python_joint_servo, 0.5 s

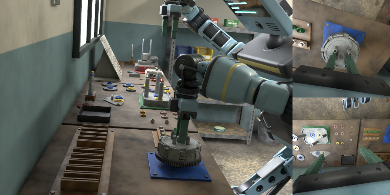R joints 169 49 -97 93 -58 114 -131, 458 -295 362, 0 0 -100, 0 100 0, 110. L joints 122 38 -80 93 88 -98 44, 568 201 98, 2 -1 -100, 19 98 0, 30. Torso joints 288. Base. Camera 946 1064 434, -28 -93 -24, -96 27 8
right.servo_j([2.943, 0.855, -1.692, 1.615, -1.021, 1.998, -2.291])
right.gripper.move(0.110)
left.servo_j([2.135, 0.661, -1.390, 1.625, 1.534, -1.712, 0.762])
left.gripper.move(0.030)
torso.move(0.288)
base.move(0.000, 0.000, 0.000)

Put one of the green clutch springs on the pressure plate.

right.servo_j([2.947, 0.853, -1.690, 1.611, -1.019, 2.002, -2.291])
left.servo_j([2.205, 0.542, -1.380, 1.665, 1.605, -1.765, 1.173])
left.gripper.move(0.026)
torso.move(0.287)
